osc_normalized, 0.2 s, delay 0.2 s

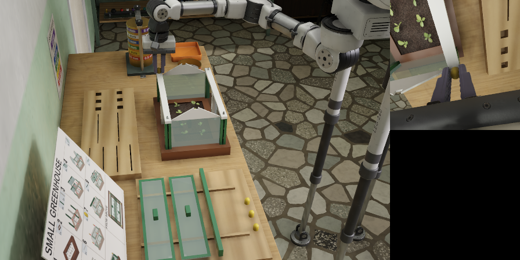R 780 -242 171, 3 0 -100, 100 -2 3, 15. Base. Camera 906 1211 1013, -14 -78 -61, -99 17 1

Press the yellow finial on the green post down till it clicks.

[0.001, 0.005, -0.002, 0.000, -0.009, 0.000, 0.50, 0.000, 0.000, 0.000]
